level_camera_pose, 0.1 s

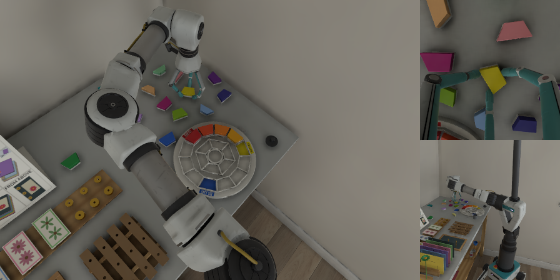R -22 801 614, 0 100 0, 92 0 40, 41, tips 0 -25 200, 26 16 200, -23 12 200. Base. Camera 818, 7 88 46, 100 -7 0
R495700403500600500592500540041t500500500i500500500m500500500 B500500500

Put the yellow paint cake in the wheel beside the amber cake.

R495700403500600500592500540025t500505499i494495498m507499499
